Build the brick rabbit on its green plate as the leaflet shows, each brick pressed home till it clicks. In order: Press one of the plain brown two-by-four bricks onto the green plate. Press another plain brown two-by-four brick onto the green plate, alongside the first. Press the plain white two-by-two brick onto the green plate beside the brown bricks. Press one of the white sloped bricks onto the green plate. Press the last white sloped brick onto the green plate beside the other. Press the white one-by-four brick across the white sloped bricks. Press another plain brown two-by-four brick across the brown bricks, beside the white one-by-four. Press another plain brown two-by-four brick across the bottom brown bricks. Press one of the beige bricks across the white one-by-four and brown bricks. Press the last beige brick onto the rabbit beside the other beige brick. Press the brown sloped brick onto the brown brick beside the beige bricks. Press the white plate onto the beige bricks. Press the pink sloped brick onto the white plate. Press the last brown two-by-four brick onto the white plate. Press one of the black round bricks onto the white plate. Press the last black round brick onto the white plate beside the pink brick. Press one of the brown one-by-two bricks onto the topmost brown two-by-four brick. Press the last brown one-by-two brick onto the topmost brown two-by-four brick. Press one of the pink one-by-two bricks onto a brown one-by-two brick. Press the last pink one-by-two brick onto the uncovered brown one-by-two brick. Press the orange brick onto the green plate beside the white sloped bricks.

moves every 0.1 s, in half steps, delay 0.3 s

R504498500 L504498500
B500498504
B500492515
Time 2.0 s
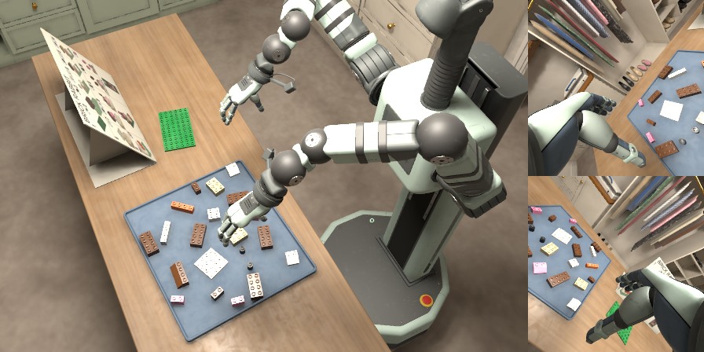C555 R485759481499600500409500458080t513490603i518589604m503590605r489590602e527707554 L487754394501600500591499542081t513510603i518411604m503411605r489410602e578682399

B500484530
B500477544
B500471556
R500500502 L500500502 B501465565
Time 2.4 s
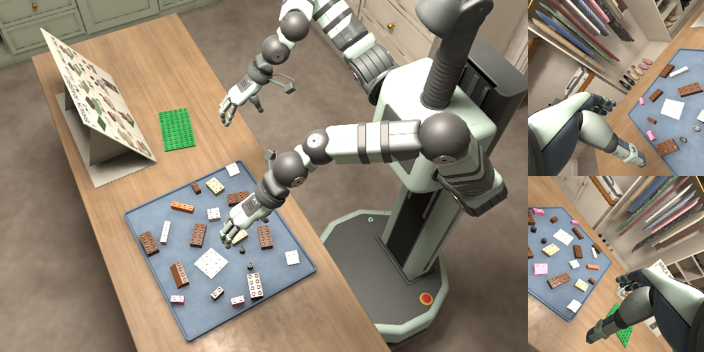C555 R485759479499600500411500455080t513490603i518589604m503590605r489590602e525707554 L489753392501600501590499545081t513510603i518411604m503411605r489410602e578682399

B501462572
B502460576
B502461576
B502462573
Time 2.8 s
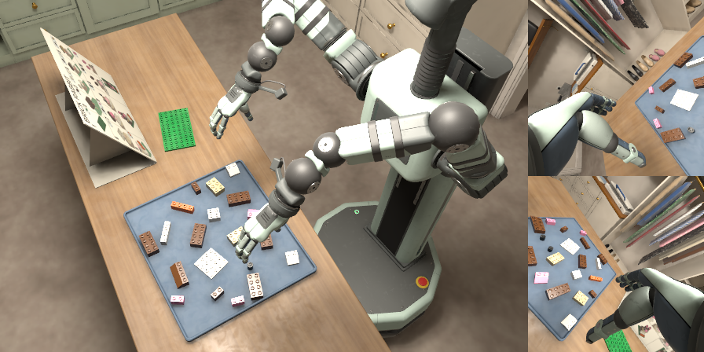C555 R478759470500600500419500441080t513490603i518589604m503590605r489590602e507707550 L497754384501600501581499559081t513510603i518411604m503411605r489410602e584682405

B501465566
B500470557
B500477545
B500484532
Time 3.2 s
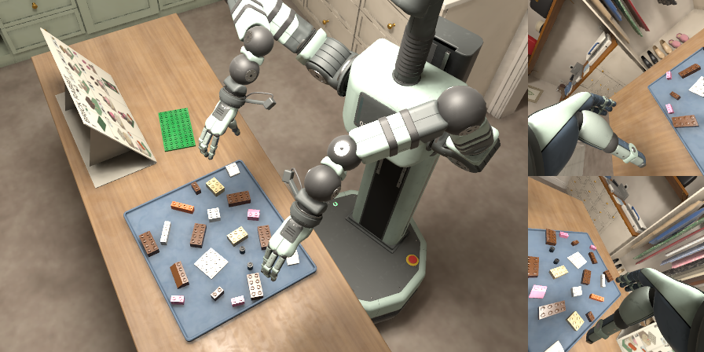C555 R473759455500600500434500425080t513490603i518589604m503590605r489590602e484707540 L509754376501600501566499575081t513510603i518411604m503411605r489410602e590682415

B500491517
hold
hold
B500500500
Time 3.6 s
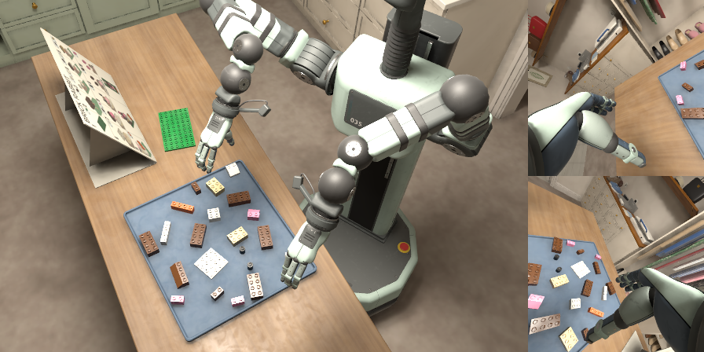C555 R471759447500600500443500418080t513490603i518589604m503590605r489590602e470706531 L517754373501600501557499582081t513510603i518411604m503411605r489410602e593682422

hold
Ri501500500r500491501
Rm501500500r500464495
Ri502500500m502500500r502446473
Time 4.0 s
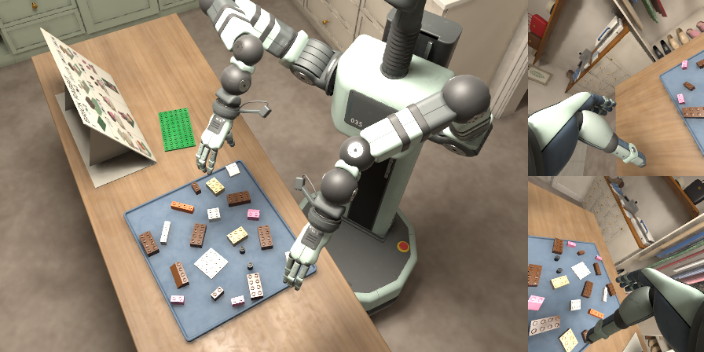C555 R472759446500600500444500417080t513490603i518589604m503590605r489590602e469706530 L518754372501600501556499583081t513510603i518411604m503411605r489410602e593682423

Rr502455456
Rr502478459
Rr501496477
hold
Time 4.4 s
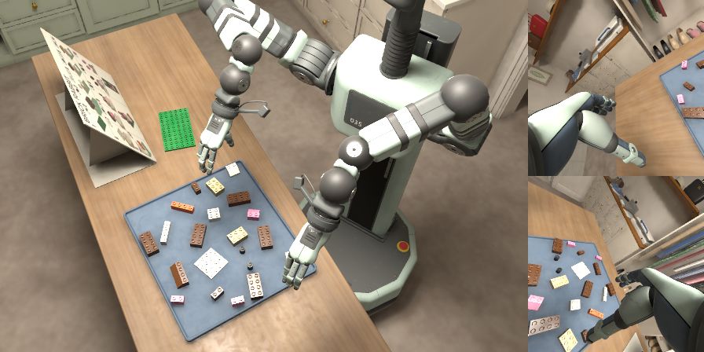C555 R471759447500600500444500417080t513490603i519589604m505590605r490545589e469707531 L517754373501600501556499583081t513510603i518411604m503411605r489410602e593682423

Ri500499501r500500497
R498504496t500503501i500494501m500496500 L504498500
R488512490t500507501i500490501m500493500 L506498498
R470526480500504500500t500510501i500489500m500490500 L508500498
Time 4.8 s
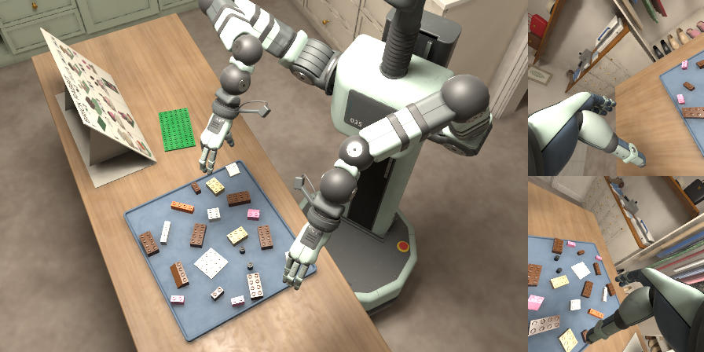C555 R471759447500600500444500417080t513489603i520589604m505590605r492534557e469707531 L517754373501600501556499583081t513510603i518411604m503411605r489410602e593682423

R452540469500510500500t500511500m500489500 L508500496
R434554457500516500500t500511500i500494499m500489500 L510500496
R421566449500522502500t500511500i500493500m500489500 L512498494
R415572447500526502500t500506500i500495500m500489500 L512498494
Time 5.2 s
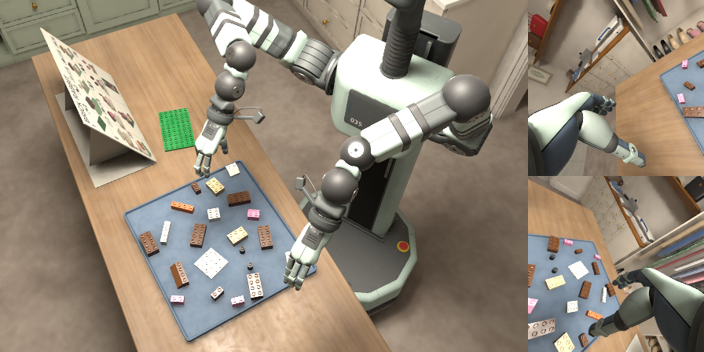C555 R466763443500600500442500418069t513497605i520577606m505582605r491534555e468708529 L518754372501600501556499583081t513510603i518411604m503411605r489410602e593682423

R413574447500526500500t500505500i500495500m500495500 L514498494
R413574445500526500500t500504500i500495500m500495500 L514500494
R413574445498526502500t500504500i500495500e491538414 L514500494
R417574447498524502500t500501500i500499500m500499500e493546414 L514500494
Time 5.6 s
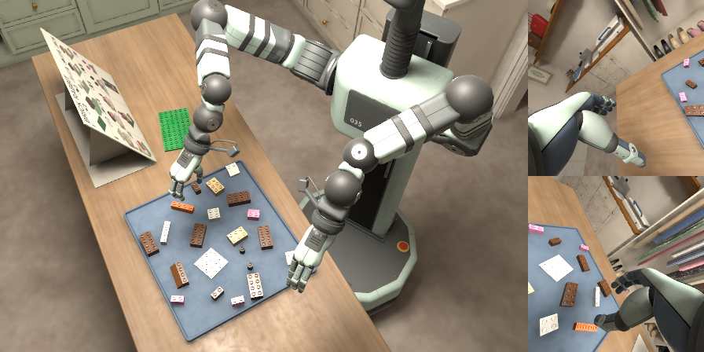C555 R450777432500600500430500428048t513508604i520570605m505568605r491534555e465710517 L520754371501600501556499583081t513510603i518411604m503411605r489410602e594682422

R421574453500524502500t500509499i500496500m500495499r500500499e499552414 L514498494
R436566459500520502500t500501500i500499500m500499500r501500500e505550420 L512498496
R452558469498516502500t500504500i500497500m500498500r500501500 L510498496
R470544478498510502500t500498500i500501500m500502500r500500501 L508498498
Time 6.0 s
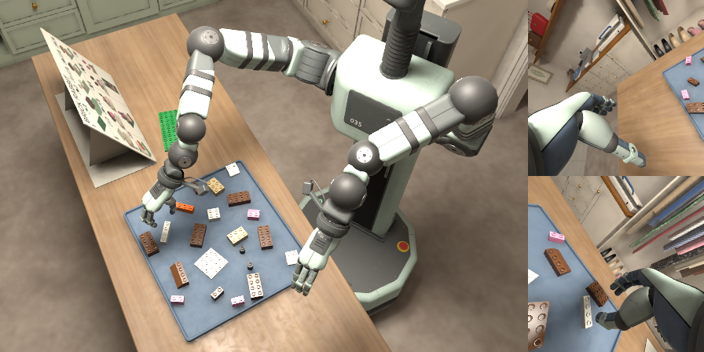C555 R432793421501600500419501442042t513511604i520566605m505565605r491534555e464717500 L522754369501600501556499583081t513510603i518411604m503411605r489410602e596682422

R486532490t500499500 L508498500
R498518498 L506498500
hold
hold
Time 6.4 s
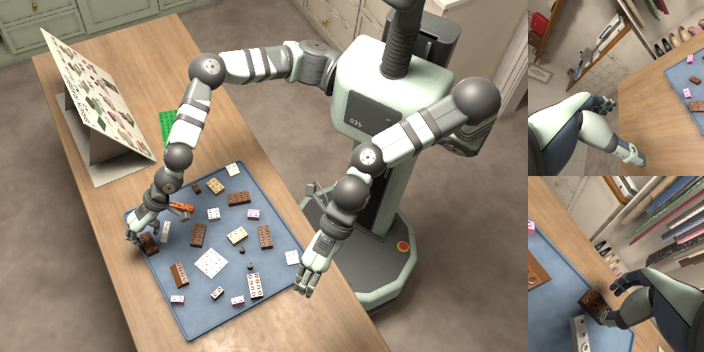C555 R422804414500600500413500450037t513515604i520564605m505564605r492534555e465726487 L523754369501600501556499583081t513510603i518411604m503411605r489410602e597682421

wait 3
R504496502 L506498502
R506494502
hold
hold
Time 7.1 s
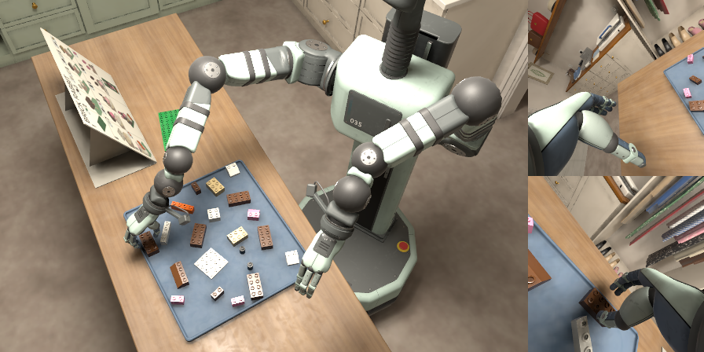C555 R422806414500600500413500450038t513514604i520565605m505565605r492534556e465728486 L523754368501600501556499583081t513510603i518411604m503411605r489410602e598682421

hold
hold
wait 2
R502504502
R502514504500502500500
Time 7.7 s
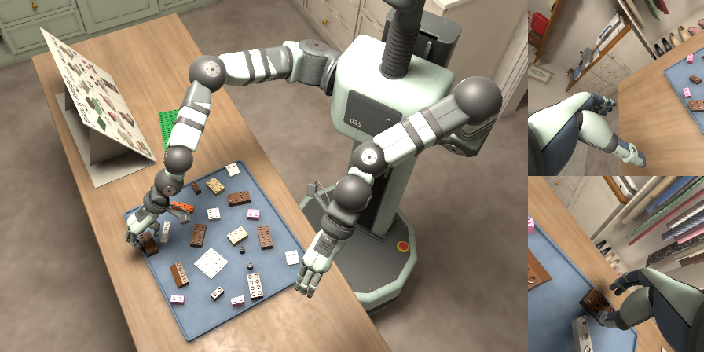C555 R422806414500600500413500450038t513514604i520565605m505565605r492534556e465727486 L524754368501600501556499583081t513510603i518411604m503411605r489410602e598681421

R502524506
R502528506500502498500
R502524504
R504516504
hold
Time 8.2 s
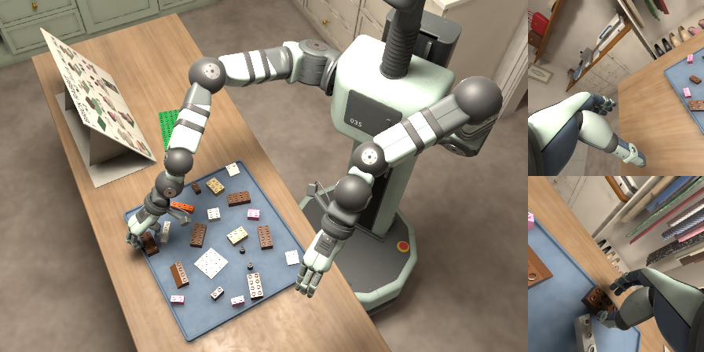C555 R422809415500600500413500451038t513514604i520565605m505565605r492534556e464729486 L524754368501600501556499583081t513510603i518411604m503411605r489410602e598681421

R502500502
hold
hold
Rt500502500i500498500m500499500
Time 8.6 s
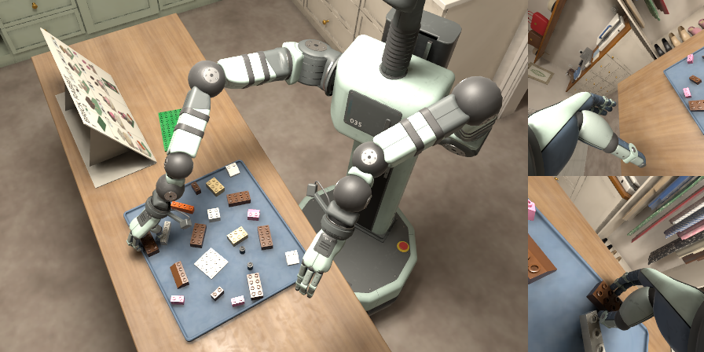C555 R422813415501600500413501451038t513514604i520565605m505565605r492534556e464731485 L524754368501600501556499583081t513510603i518411604m503411605r489410602e598681421

Rt500505500i500495500m500496500
hold
Rt500504500i500495500m500496500
Rt500504500i500495500m500496500
Rt500499500i500499500m500496500
Ri500499500m500501500
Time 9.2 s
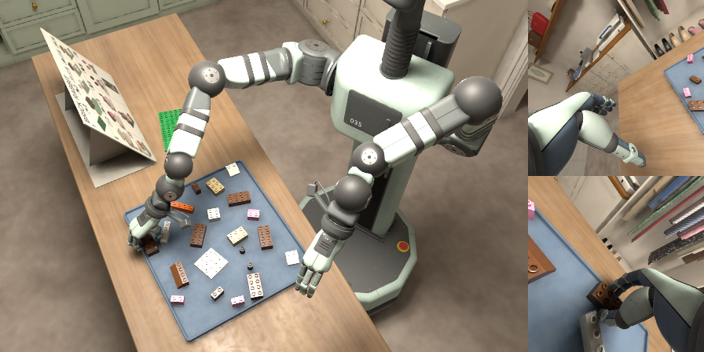C555 R422813415501600500413501451032t513517604i520561605m505562605r492534556e464731485 L524754368501600501556499583081t513510603i518411604m503411605r489410602e598681421

Rt501509498i500495499m500497499r500500499
Rt501520495i499491497m500493497r500500497
Rt502525492i499488496m500489496
Rt502523493
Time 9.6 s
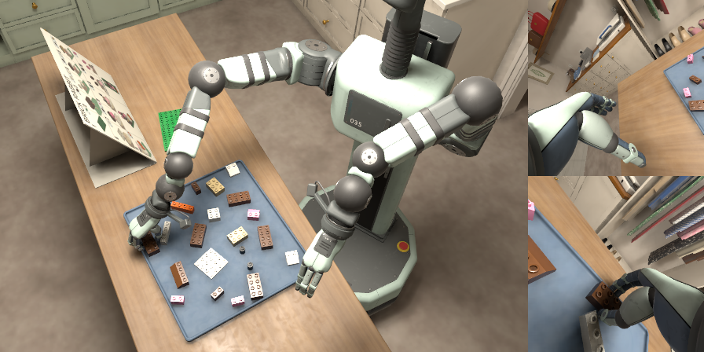C555 R422813415501600500413501451030t513517604i520560606m505560605r492534556e464731485 L524754368501600501556499583081t513510603i518411604m503411605r489410602e598681421

Ri499487497m499489497r500500498
Rr500500498
Ri498488497r500500498
hold
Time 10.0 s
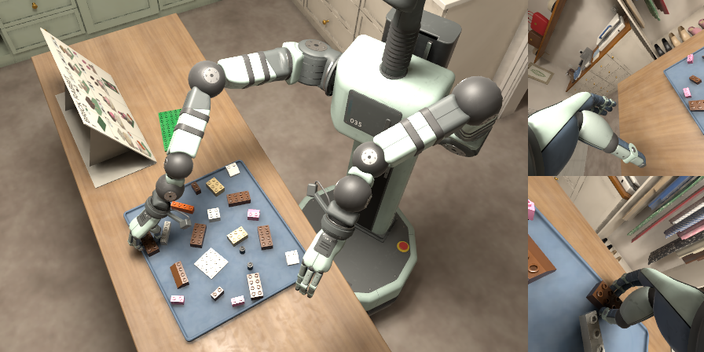C555 R422813415501600500413501451026t513520604i520559605m506559605r492534553e464731485 L524754368501600501556499583081t513510603i518411604m503411605r489410602e598681421

R504496502t503523493r500500498
R504482500
R504464504
R510448526500504502500r500501498
R519442558500506500500
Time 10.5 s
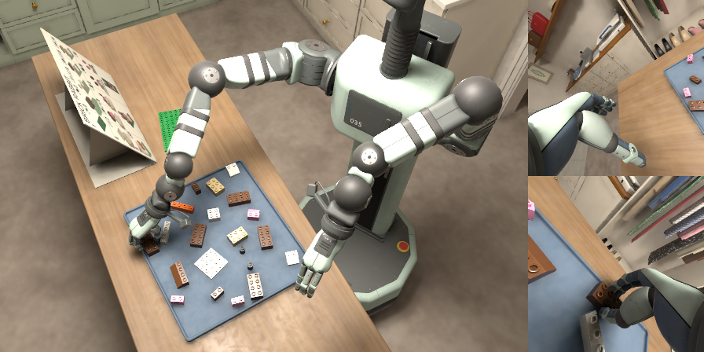C555 R422813415501600500413501451026t513520604i519558605m505559605r492534551e464731485 L524754368501600501556499583081t513510603i518411604m503411605r489410602e598681421

R527454594500508500500
R535474620500510500500
R537490630500510500500t502523493r500501499e485500622
R535498632500510498500e491518626
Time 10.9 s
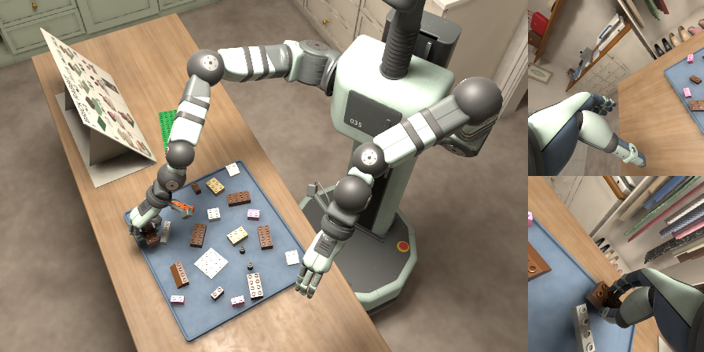C555 R424804421500600500412500453026t513520604i519558605m505559605r492534548e463724492 L524754368501600501556499583081t513510603i518411604m503411605r489410602e598681421

R529500634500510498500e499534628
R523500634500510500500
R513500634502510500500
R507502630502510498500
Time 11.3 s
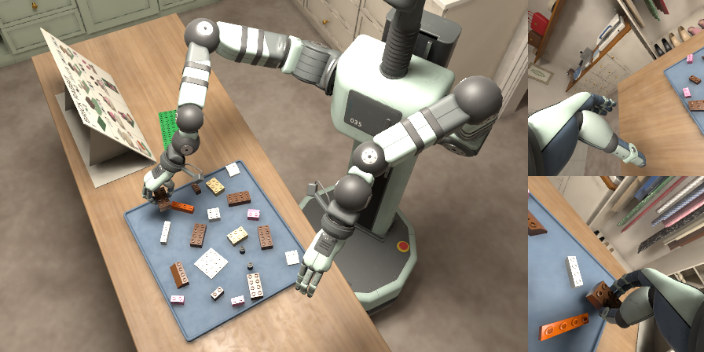C555 R430801447500600499408500460026t513520604i519558605m505559605r492535547e460723518 L524754369501600501556499583081t513510603i518411604m503411605r489410602e598682421

R501502614500508498500
R497502596500506500500e549604577
R493502590502506500500e549562559
R489504604504510500500e559542567
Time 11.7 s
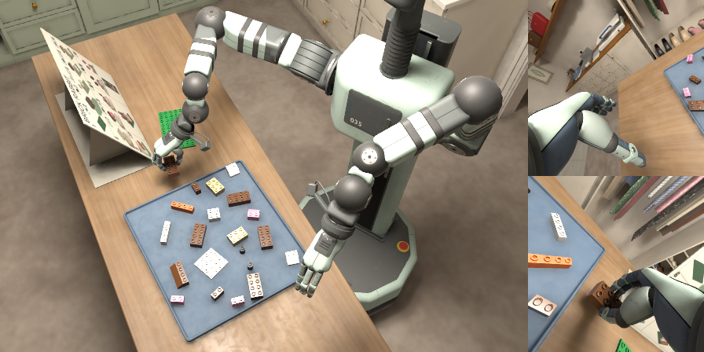C555 R432801475501600499406500467026t513520604i519558605m505559605r492536547e465739547 L524754369501600501556499583081t513510603i518411604m503411605r489410602e598681421

R487506616502510500500e571532569
R487510608500510500500e571514565 L504496502
R489518586t501523493r500501500e559502549
R493522552502504502500e536496530
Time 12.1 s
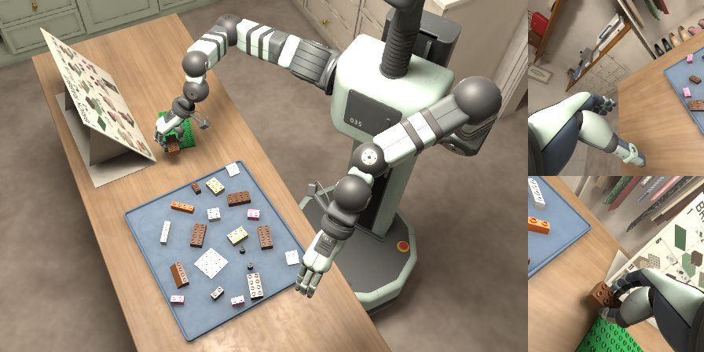C555 R430802495501600500404501471026t513520604i519558605m505559605r492536547e476756562 L524754368501600501556499583081t513510603i518411604m503411605r489410602e598682421

R498522524e520496516
R502514506e508496508
R502506500e502500502
hold
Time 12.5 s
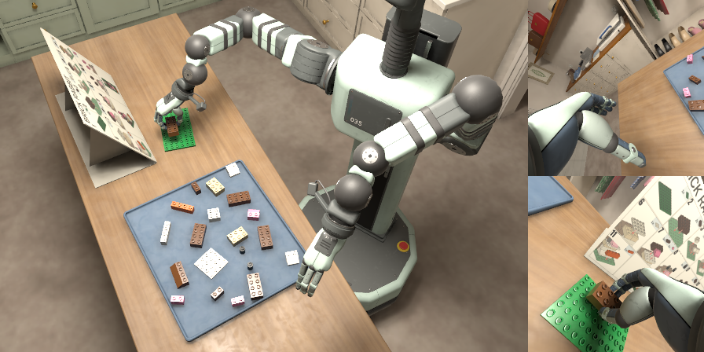C555 R427806513501600499403501476026t513520604i519558605m505559605r492536547e488758573 L524753369501600501556499583081t513510603i518411604m503411605r489410602e598682421

hold
hold
hold
hold
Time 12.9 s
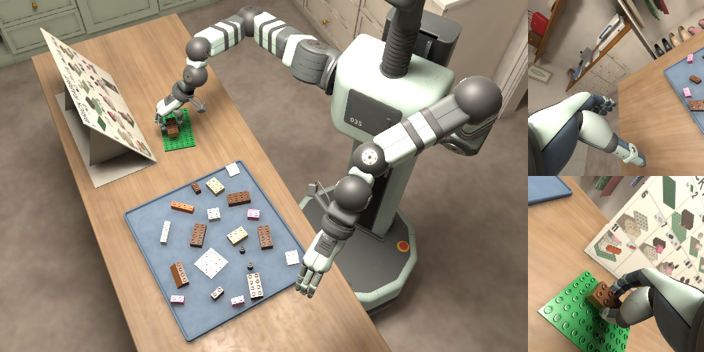C555 R427808514501600500403501476026t512520604i519558605m505559605r492536547e489758574 L524754368501600501556499583081t513510603i518411604m503411605r489410602e598681421

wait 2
R502502500
R500506500
R498508500
R498510502500502502500
R500510502
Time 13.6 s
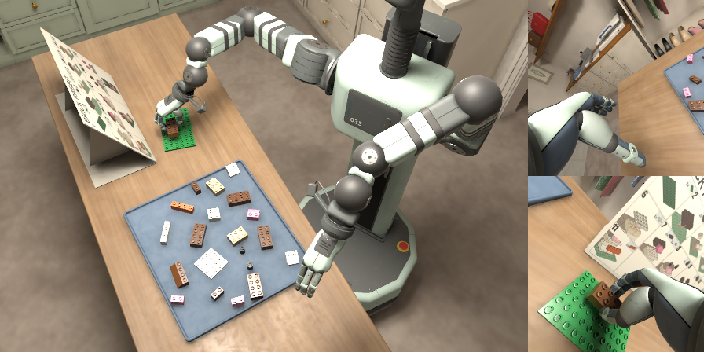C555 R427808514501600500403501476026t512520604i519558605m505559605r492536547e489758574 L524754369501600501556499583081t513510603i518411604m503411605r489410602e598681421

R500508502
R502504500
R502504500
R502506502
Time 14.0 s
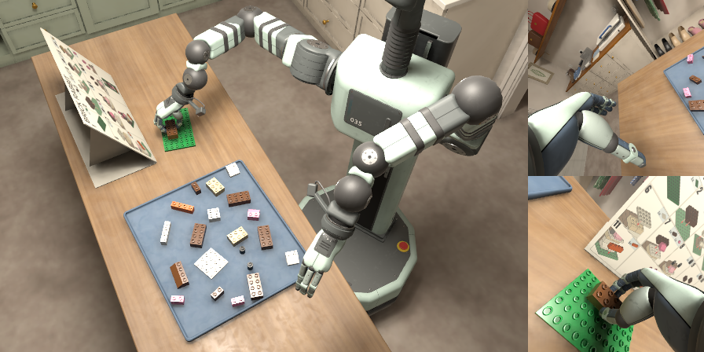C555 R426811514500600500403500477026t512520604i519558605m505559605r492536547e489759574 L524754368501600501556499583081t513510603i518411604m503411605r489410602e598681421

R502508504
R504508504
R504512506
R504516506
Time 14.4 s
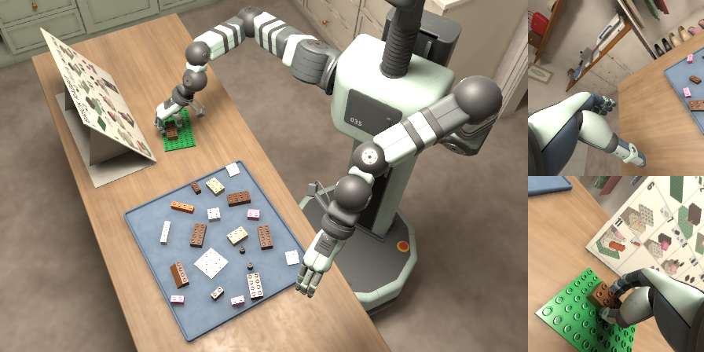C555 R426812514500600500403500477026t512520604i519558605m505559605r492536547e490759574 L524754368501600501556499583081t513510603i518411604m503411605r489410602e598681421

R504518508
R504522508
R504524508
R504520508
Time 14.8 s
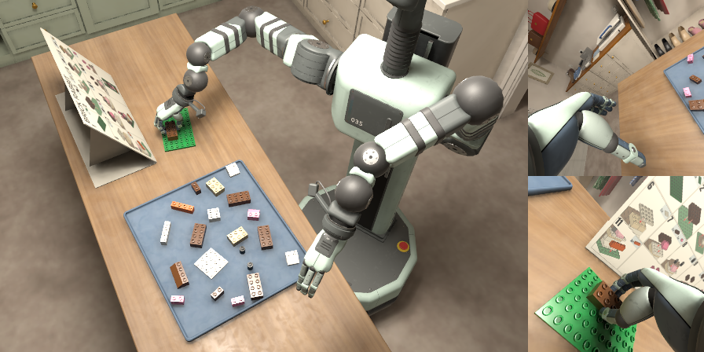C555 R426813514499600499403499477026t512520604i519558605m505558605r492536547e490759574 L524753368500600501556499583081t513510603i518411604m503411605r489410602e598681421

hold
hold
R504508502t501513497i500493499m500495499
R504500498t500501500i500499500m500499500
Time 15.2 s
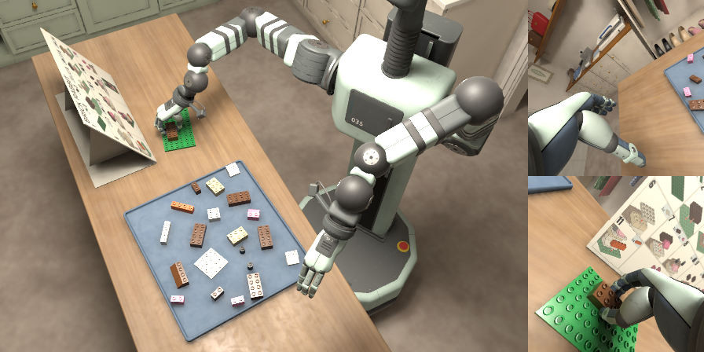C555 R426813514499600499403499477026t512520604i519558605m505558605r492536547e491759575 L524754368500600501556499583081t513510603i518411604m503411605r489410602e598681421

R504500498t500499500i500501500m500500499
Rm500501500
Rt500500499i500501500
R506496498i500501500m500501500
R508484494t500496500i500504500m500504500
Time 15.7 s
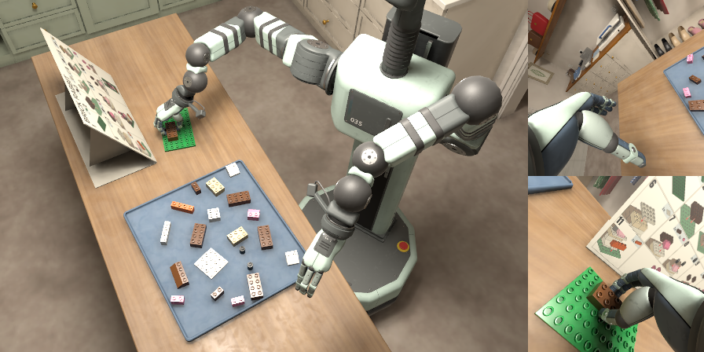C555 R426813514500600500403500477029t512518604i520559605m505559605r492536547e490759574 L524754369501600501556499583081t513510603i518411604m503411605r489410602e597682421

R510474484500496500500t500491500i500509500m500509500r500498504
R524470456500486500500t501489501i500511500m500511501r500498505
R541474426500472500500t501488500i500512500m501512500r500498506
R557478399500460500500t500489500i500511500m501512500r500499505
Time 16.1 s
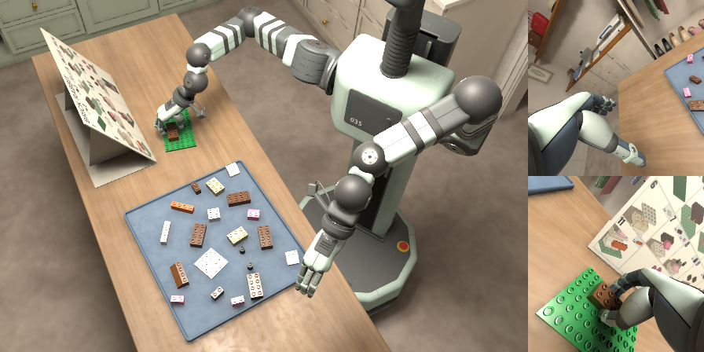C555 R427813513500600500403500477032t512517604i520561605m505561605r492536547e489759574 L524753369501600501556499583081t513510603i518411604m503411605r489410602e598681421

R565482387500452500500t500489500i500511500m500512500
R567486381500450500500t500489500i500510500m500512500
R569488381498450500500t500491500i500507500m500509500r500500501
R573488383498448500500i500505500m500505500
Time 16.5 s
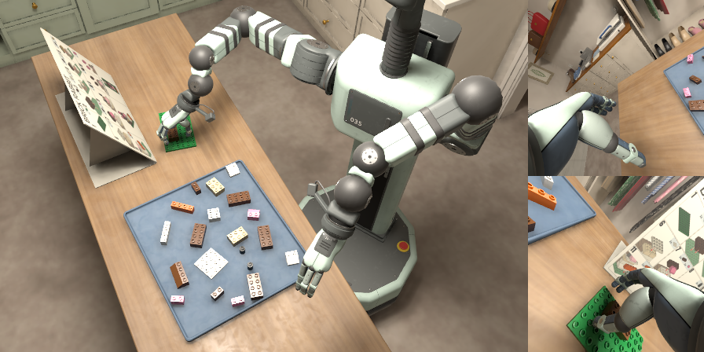C555 R434807499500600500408500460058t513504604i520575605m505575605r492534553e483755570 L524753369501600501556499583081t513510603i518411604m503411605r489410602e598681421

R577486387498448500500
R583486391500450498500
R585486395500450498500i500501500
R589486397498448500500
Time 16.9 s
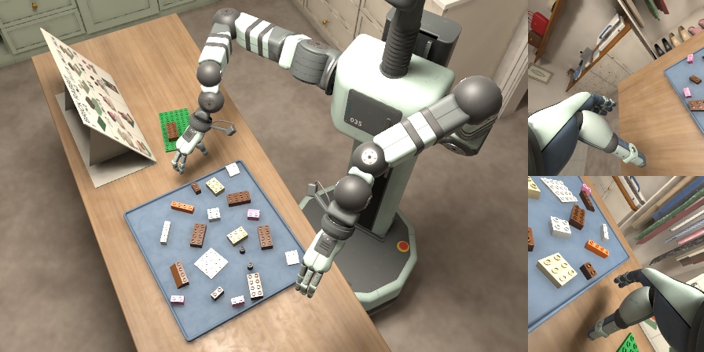C555 R448805475500600501429500430080t512492604i520586605m505587605r492534555e472748558 L524754368501600501556499583081t513510603i518411604m503411605r489410602e598681421

R593488401498448500500
R597488405498450500500e475466392
R599488407498450500500e483474388
R599492411500452498500
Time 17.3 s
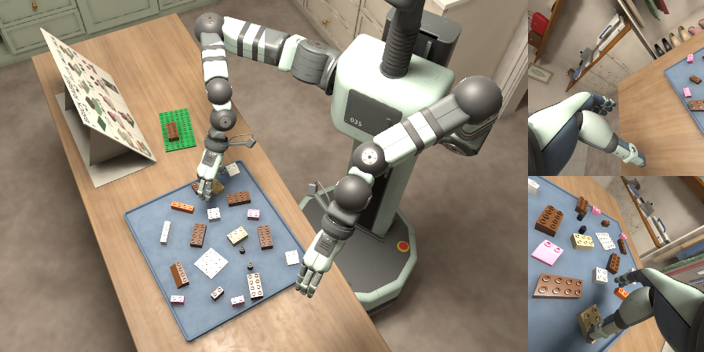C555 R466803452500600501459500409080t512492604i520587605m505587605r492534555e462739540 L524754368501600501556499583081t513510603i518411604m503411605r489410602e598681421

R593496415500454498500
R579504429498462500500
R561512445498470500500
R538518468498482500500
